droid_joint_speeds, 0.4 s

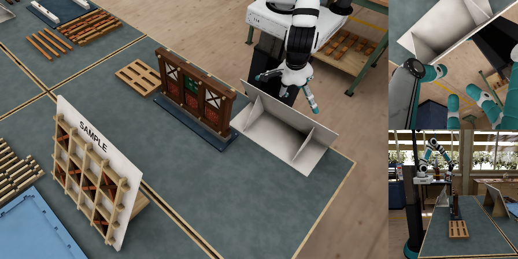R joints -31 20 118 12 60 -155, 366 241 361, -34 0 -94, -94 1 34, 40, tips 0 -28 147, 112 -37 129, 16 23 146, -16 23 147, -113 -37 129. Torso joints 884. Base. Camera 1068 437 1007, -43 -40 -81, -68 74 -1

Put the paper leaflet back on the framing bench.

done
